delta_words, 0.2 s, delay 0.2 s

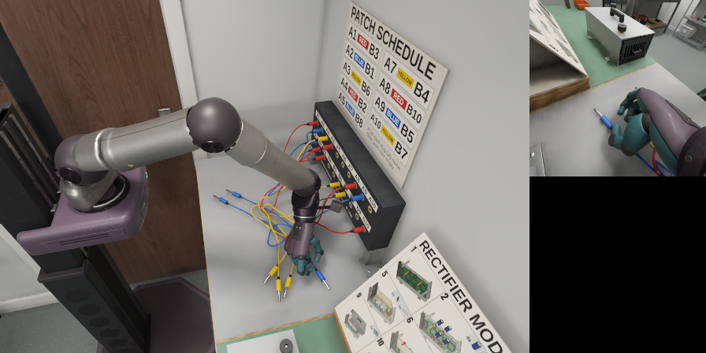R 126 802 482, 41 89 -18, -62 13 -78, 8, tips 17 30 106, 18 64 108, 6 43 74, -10 40 66, -21 39 59. Base. Camera 836, -1 69 73, 100 1 0

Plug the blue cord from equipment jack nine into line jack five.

R right 14 down 20 near 9 open 1t500499500i500501501m500500500r500501500l499500499 B500500500
